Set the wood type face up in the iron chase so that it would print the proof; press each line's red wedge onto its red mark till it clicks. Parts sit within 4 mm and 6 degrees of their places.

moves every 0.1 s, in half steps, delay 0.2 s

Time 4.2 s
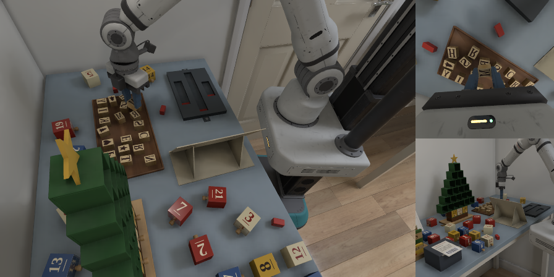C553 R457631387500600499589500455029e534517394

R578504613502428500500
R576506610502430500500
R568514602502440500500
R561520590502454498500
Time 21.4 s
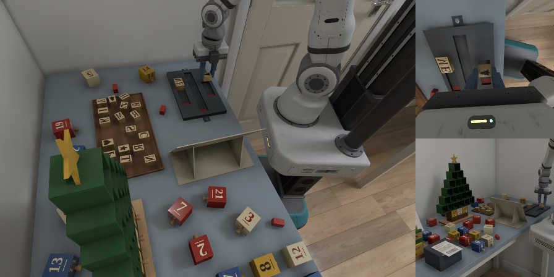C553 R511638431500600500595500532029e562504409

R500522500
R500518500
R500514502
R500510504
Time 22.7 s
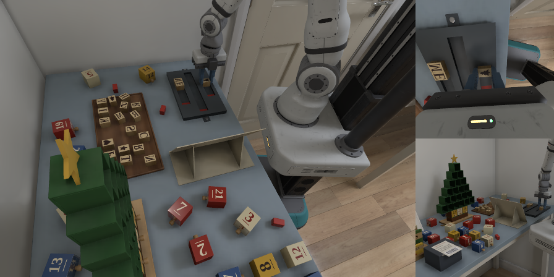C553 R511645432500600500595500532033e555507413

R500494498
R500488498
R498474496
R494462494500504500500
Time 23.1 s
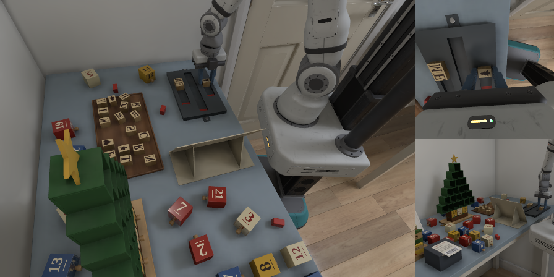C553 R511644432500600500595500532036e556506412

R483454477500514500500
R468458456500526500500
R450468431500538500500
R437484412500550500500
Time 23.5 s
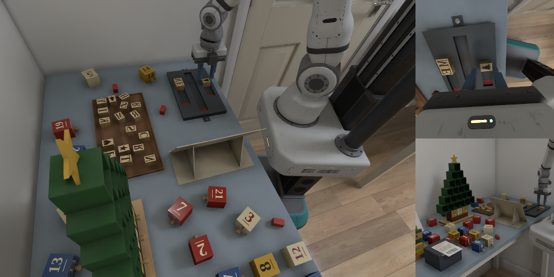C553 R509637429500600500597500526036e561504408

R427494400500558500492
R424500394498562500500
R422500391498562500500
R424502392498562500500
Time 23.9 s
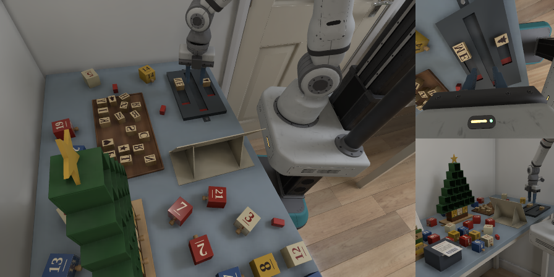C553 R496634411500600501600500491029e555506401

R422502391498562502500
R422502391498562502500
R422500391500562502500
R424500392500562500500
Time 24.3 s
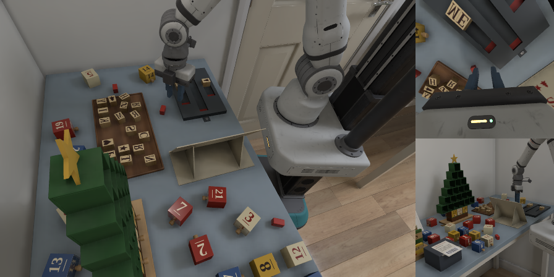C553 R480634389500600500586500450028e545510393

R424504392498560500500
R424510394498558500500
R427516400498550502500
R435522408500540502500
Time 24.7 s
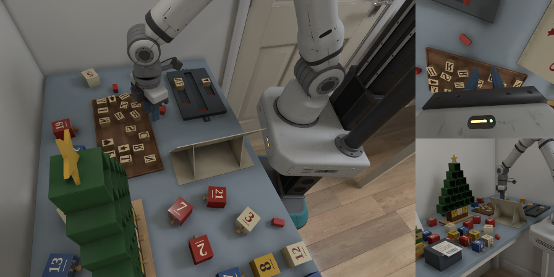C553 R465634368501600500558500419028e534518382

R448524427498526502500
R463520450498512500500
R479512475498504500500
R492504492
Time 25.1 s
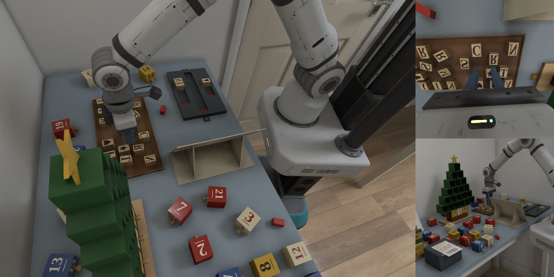C553 R453638351500600500536500407028e525528374

hold
R500500500
hold
R500502500
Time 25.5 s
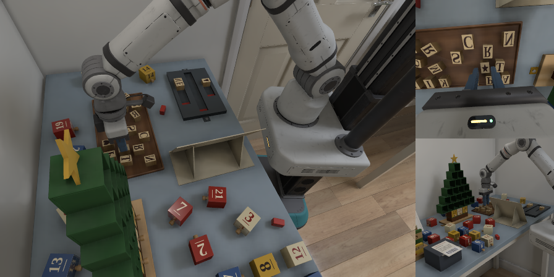C553 R451639348500600500536500407028e524529373

R500510500
R500522502
R500528502
R500526500
R502516500
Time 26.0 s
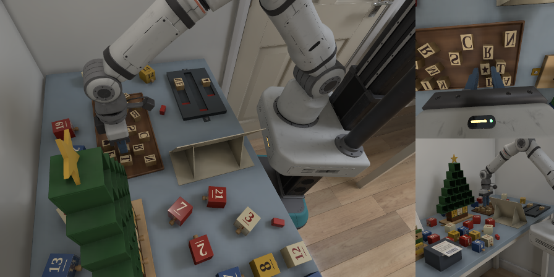C553 R451643349501600500536500407028e522530373

R502510500500500500472
hold
hold
hold
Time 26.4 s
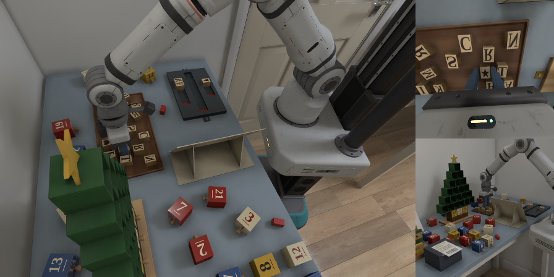C553 R451645349501600500536500407022e521531373

R500498500
R500492500
R500482500
R500464500
R504450502500504500500
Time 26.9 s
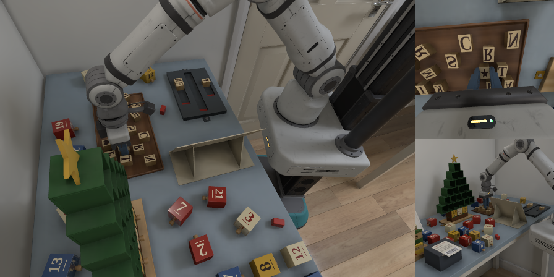C553 R451644349500600500536500407021e522531373

R511444513500518500500
R523450527500536500500
R537462546500560500500
R551476561500580500500
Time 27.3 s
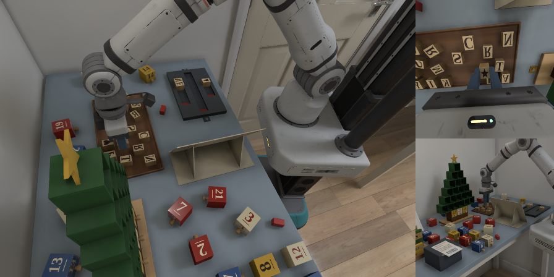C553 R452635350500600500528500404021e527525376

R560490571502594500500
R564496576502600500500
R566500578500602498500
R566500578500604500500
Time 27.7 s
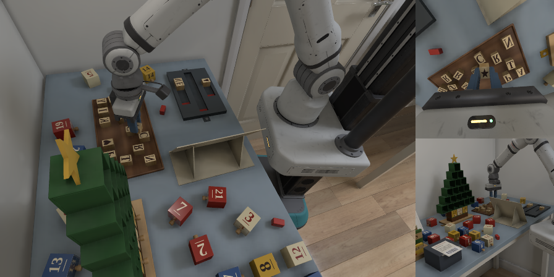C553 R463631363500600500472500404021e536516383

R566500578500604500500
R566498576500604500500
R566498576500604498500
R564500578500602498500
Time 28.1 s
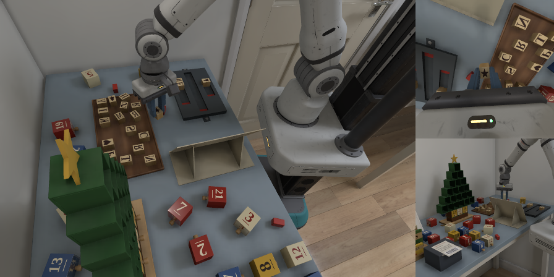C553 R474631376499600500421499439021e543511388

R564500578502602498500
R566498578502602500500
R566498576502604500500
R564500576500604500500
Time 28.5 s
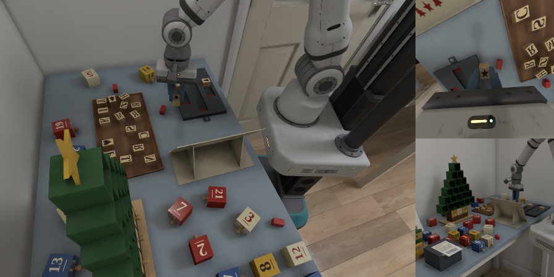C553 R489631394500600500401500515021e555505396

R564506578500600500500
R566512578500594498500
R564520574502578498500
R556526567502560498500
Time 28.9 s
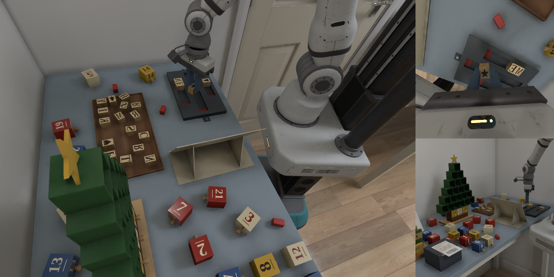C553 R502632409499600499435500576021e563503402

R543524552502536500500
R530516536502516500500
R515508519502504500500
hold
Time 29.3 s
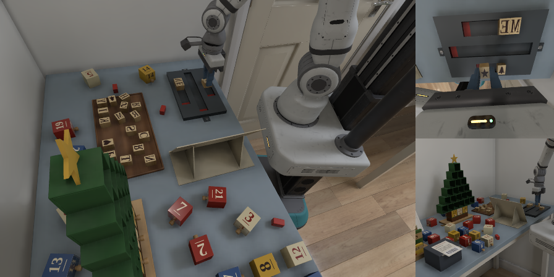C553 R513636421500600500468500595021e565503405

hold
hold
hold
R500510500
R500522498
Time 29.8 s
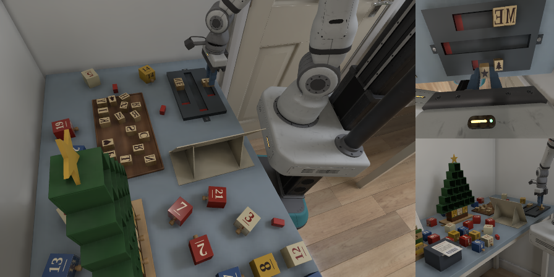C553 R514637423500600500468500595021e565503406

R500528498
R500526500
R500522500
R500518500
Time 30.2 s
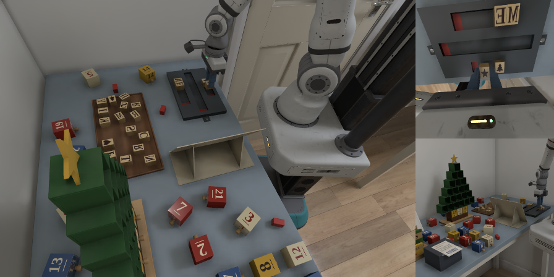C553 R514641423500600500468500595021e560504407

R500512502
R500508504
hold
hold
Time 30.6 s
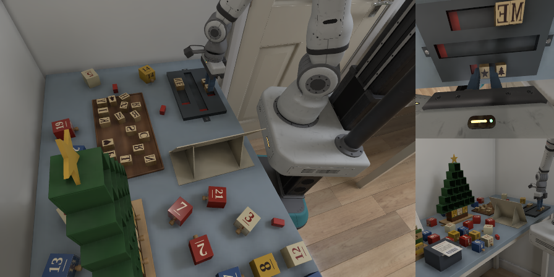C553 R514644423500600500468500595021e557505408

R500500500
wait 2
R500500500500500500510
R500500500500500500505
hold
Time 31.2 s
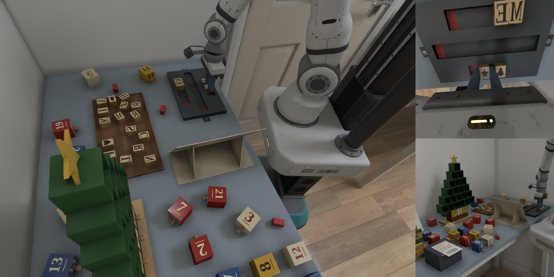C553 R514645423500600500468500595021e557505408

hold
R500494500
R500488500
R498476500500498500500
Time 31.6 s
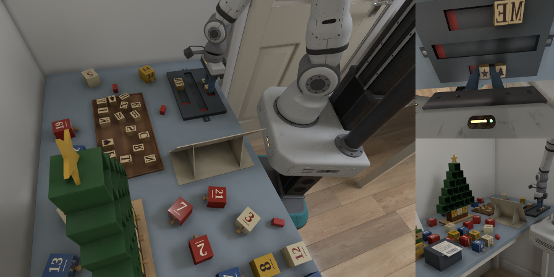C553 R514645423500600500468500595026e557505408

R494462498500492500500
R482454495500478500500
R467458490500460500500
R449470485500438500500
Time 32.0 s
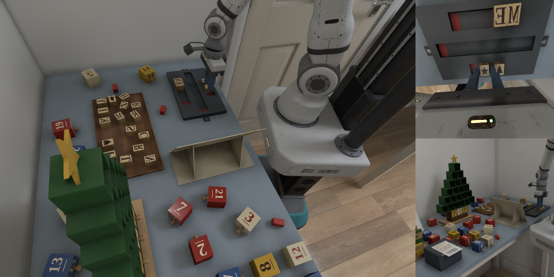C553 R513639423500600500465500594026e563503406

R433484480500418500500
R423492476500404500512
R419498473500400500500
R421500474500400498500
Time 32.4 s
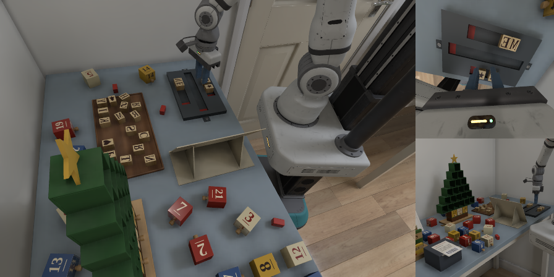C553 R502634420500600501426499567026e559504405

R421500476498400500500
R419500475498400500500
R421500476500400500500
R419500473500400500500
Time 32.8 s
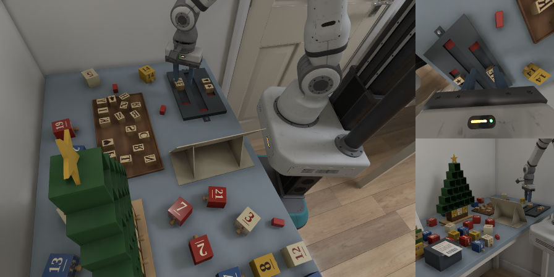C553 R486634415500600500400500504038e548509404

R419500475500400502500
R421500476498400502500
R421500476500400500500
R421500474500400500500
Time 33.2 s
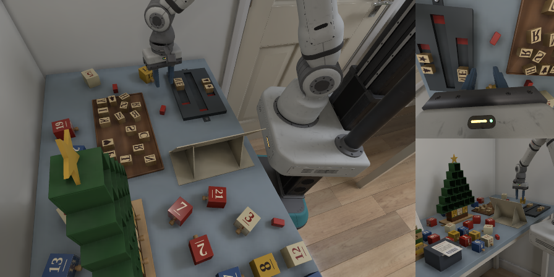C553 R471634410500600500416500446038e540513402

R419502475500400500500
R419504475498402500500
R419508473500402500500
R419516473500412502500
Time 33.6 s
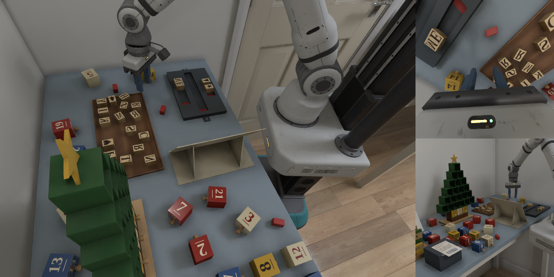C553 R453634405500600500479500402038e527522400

R421522476500428502500
R433522480500452500500
R451518485500474500500
R472510490500488502500
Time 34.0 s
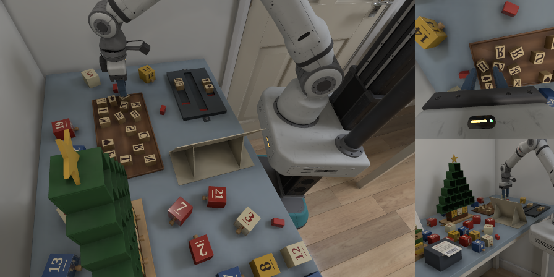C553 R437637400500600500535500406038e516533398

R488504495
hold
hold
hold
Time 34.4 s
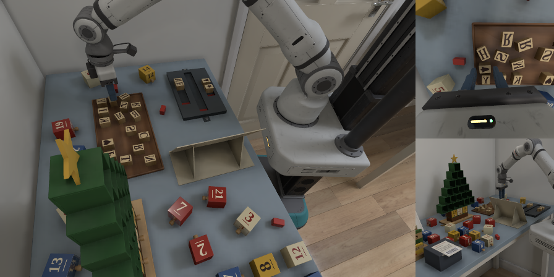C553 R432639398500600500543500410038e513536397

R500510500
R500522500
R500528500
R500524500
R500516500
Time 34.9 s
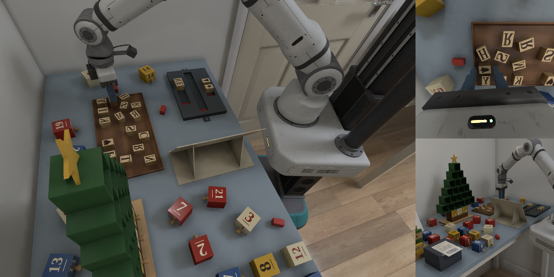C553 R432642398500600500542500409038e512537397

R500510500500500500462
hold
R500502500
hold
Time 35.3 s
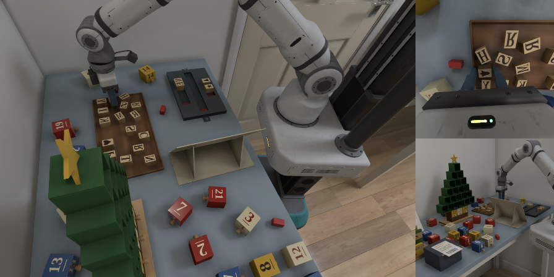C553 R432645398500600500542500409031e511538397

R500498500
R500492500
R500482500
R502464500
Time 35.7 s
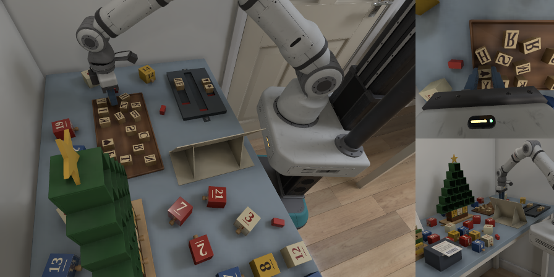C553 R432645398500600500542500409029e511538397

R506450500500504500500
R524444505500514500500
R545450511500528500500
R577462518500548500500
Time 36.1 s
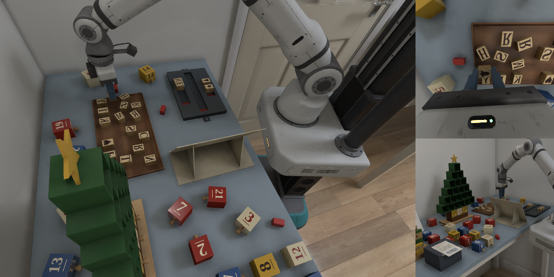C553 R433636398500600500539500408029e515533397

R603478524500564500500
R623490529500576498500
R630496531498580498500
R633498529498582498500
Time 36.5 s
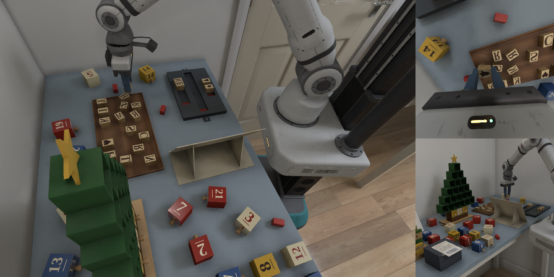C553 R452631402499600500499500400029e529520399

R633498529500582500500
R633498529502582498500
R632500531500582498500
R630506531500582498500
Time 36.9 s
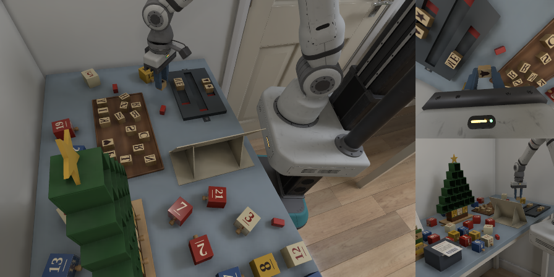C553 R479631408499600500445500417029e547509401

R627512529500578500500
R617520527500564498500
R603524524500548498500
R575522518500528498500
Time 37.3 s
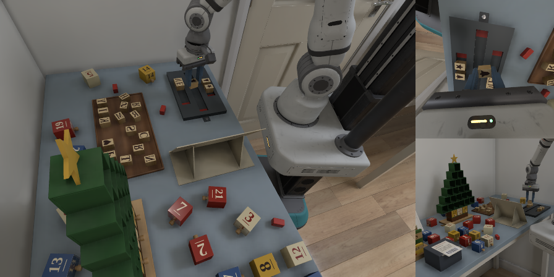C553 R504633414499600500410499456029e563503403

R549516511500512500500
R524508505
hold
R500500500
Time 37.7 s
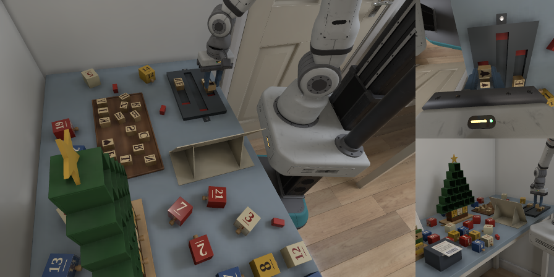C553 R516637417499600499405499468029e567502403

hold
hold
R500510500
R500522500
R500528500
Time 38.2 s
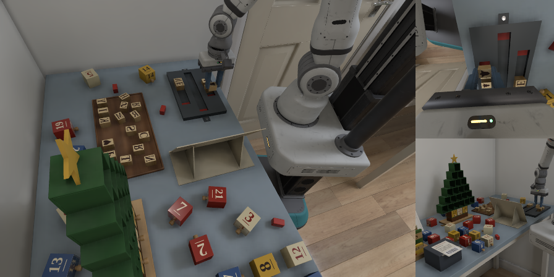C553 R516638417500600500405500468029e566502404

R500526500
R500522500
R500518502
R498512508
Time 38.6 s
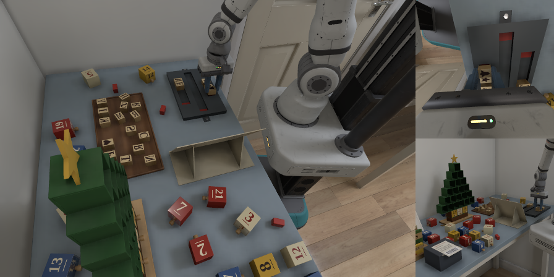C553 R516643417500600500405500468029e561504405

R497508514
R493504518
R493502520
hold
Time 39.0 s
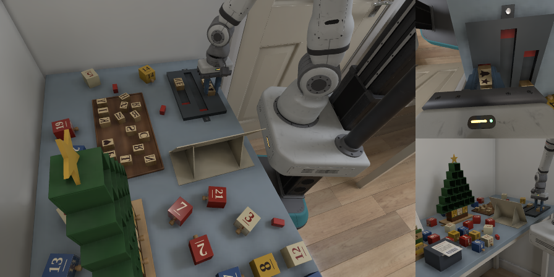C553 R515645419500600499405500468029e558505407

R500500506
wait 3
R500500500500502500510
R500500500500502500507
hold
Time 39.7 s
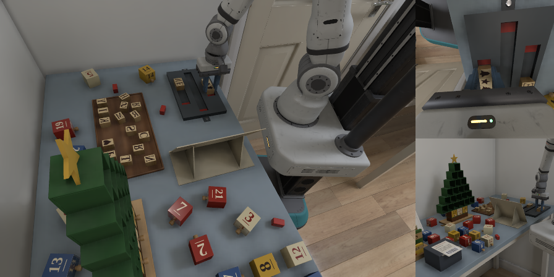C553 R515645421500600500405500468029e558505407

hold
R500496500
R500488500
R496474498
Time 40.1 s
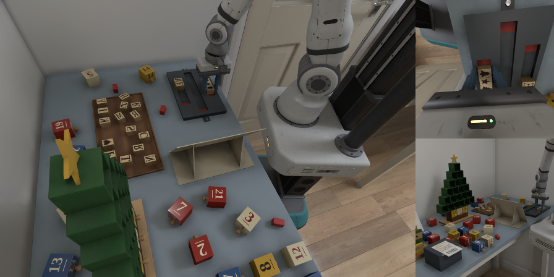C553 R515645421500600500405500469036e558505407

R492458492
R479454477
R462458456500498500500
R442472433
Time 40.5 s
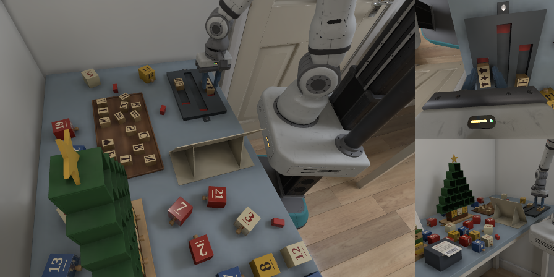C553 R513638419499600500405499469036e564503405

R425484414
R415494401500498500503
R412500397
R412502397
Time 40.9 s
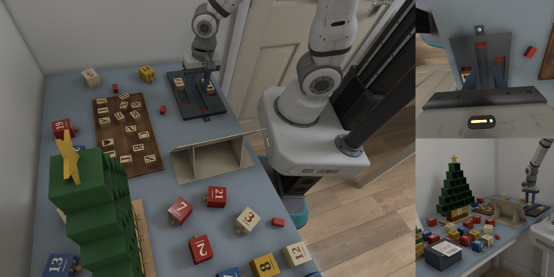C553 R499634403500600500405500468037e559504399

R412502397
R412504397
R412508397498498500500
R417516403
